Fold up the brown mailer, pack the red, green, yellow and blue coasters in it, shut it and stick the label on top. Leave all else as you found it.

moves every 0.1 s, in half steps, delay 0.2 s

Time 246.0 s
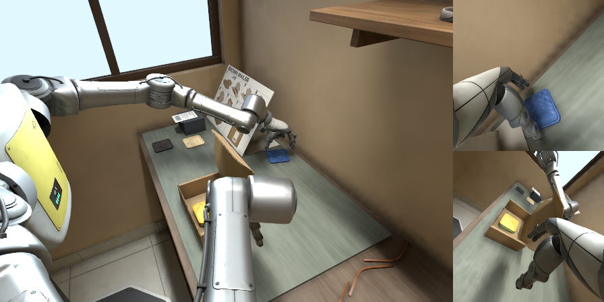C535 R507630354507599508474494596096t510495633i525607635m507607635r489544572e490570243 L546660474500600506403501477103t509509633i525390635m506389636r489457571e434589471

L496524499
L497520501
L497512501
L496504500
hold
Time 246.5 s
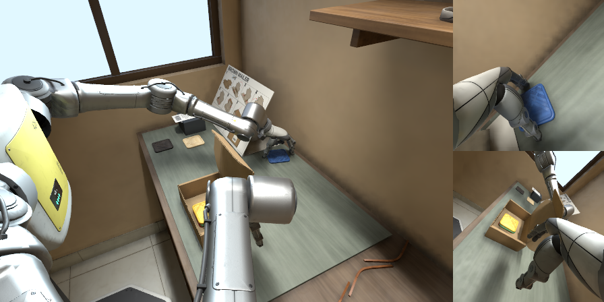C535 R507630354507599508474494596096t510495633i525607635m507607635r489544572e490571243 L546668475500600507403502477103t509509633i525390635m507390635r489457571e435593468

Lm500499501
Lt500498500i500503500m500503500
Lt501494500i500506500m500506500
Lt501491500i500509500m500510500
Lt502489500i500510500m500513500
Lt501493501i500506501m500506501
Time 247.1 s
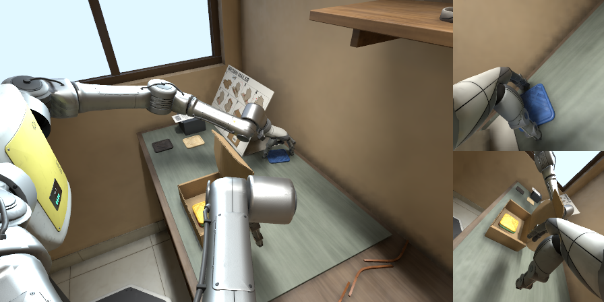C535 R507630354507599508474494596096t510495633i525607635m507607635r489544572e490571243 L546668475501600507403502477100t509507633i525393635m507390635r489457571e435594468

Lt501493500i500506500m500505500
Lt500494501i500503501m500502501
Lt500490501i500505500m500505500r500500497
Lt500486501i500506501m500507500
Lt500486501r500500497
Lt500485501r500500497
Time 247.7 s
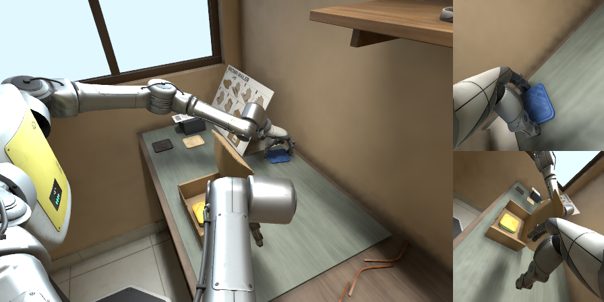C535 R507630354507599508474494596096t510495633i525607635m507607635r489544572e490571243 L546667475500600507403502476086t510501633i525399635m507399635r489457571e435594468

Lt500486501m500507500r500500497
Lt500486501r500500497
Lt500486501r500500497
Lt500486501r500499497
Lt500486501r500499497
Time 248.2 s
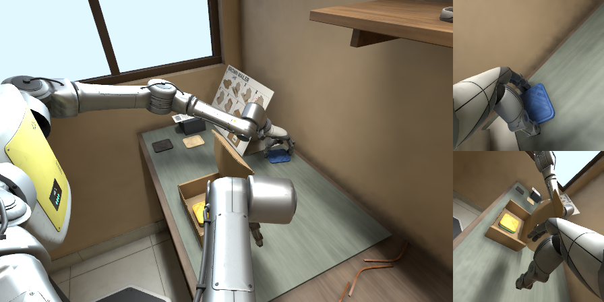C535 R507630354507599508474494596096t510495633i525607635m507607635r489544572e490571243 L546667475500600507403502476084t510500634i525400636m507399635r489457566e435593468

L496502499t500486501
L496494499t500487501r500499498
L496480499t500487501m500508500
L496442500t500487500i500505500r500499499
L493408497t500487500r499498499
